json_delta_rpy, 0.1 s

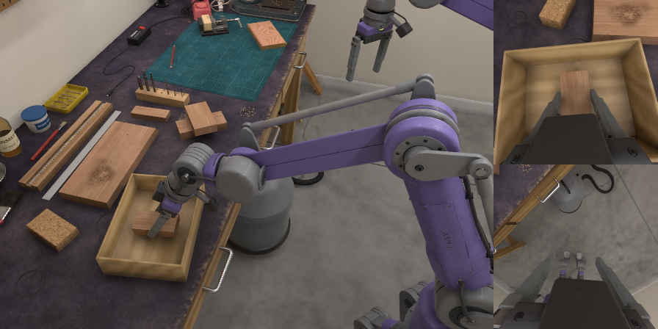R 485 1 237, 0 0 -100, 0 -100 0, 80. L 427 628 44, 27 40 -87, 83 -56 1, 54. Camera -150 689 803, 61 -32 -72, -47 -88 0

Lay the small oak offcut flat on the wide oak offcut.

{"left": {"position": {"x": 3.1, "y": -2.6, "z": 19.6}, "rotation": {"roll": 0.0, "pitch": 0.0, "yaw": -0.5}, "grip": 0.55}}
